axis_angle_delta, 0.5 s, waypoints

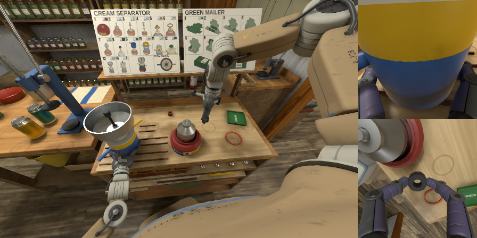R 403 -317 182, 0 1 -100, 62 -78 -1, 27, tips 0 -22 145, 0 22 146. L 507 90 52, 97 -16 -18, -16 -99 0, 126, tips 0 73 145, 0 -72 146. Base. Head -24 47. Camera 91 -34 606, 62 -28 -73, -41 -91 0

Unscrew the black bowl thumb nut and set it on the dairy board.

right position: -0.7 -6.7 -11.4; rotation: -0.02 -0.01 -1.00 24.2; gripper: 1.3; thumb: 0.0 1.3 -0.5; index: 0.0 -2.1 -0.7
left position: 0.0 0.0 0.0; rotation: 0.27 -0.95 0.17 0.2; gripper: 11.4; thumb: 0.0 -4.6 0.4; index: 0.0 7.0 -0.3
base: 0.0 0.0 0.0
